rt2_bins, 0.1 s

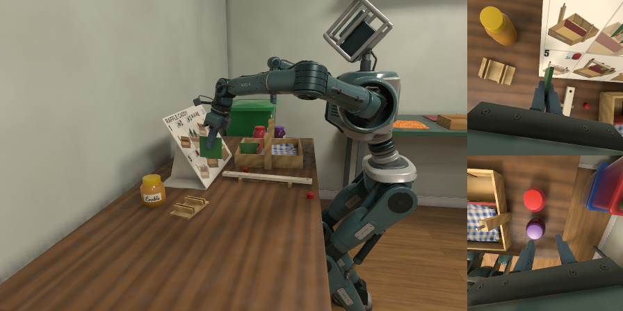R 426 -423 1031, 1 1 -100, 35 -94 -1, 41. L 573 302 972, 35 -4 -94, -13 -99 -1, 5. Base. Camera 245 1287 1248, 23 -93 -30, -97 -23 -3

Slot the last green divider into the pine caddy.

0 128 128 128 128 128 128 161 125 110 129 128 128 128 255 128 128 128
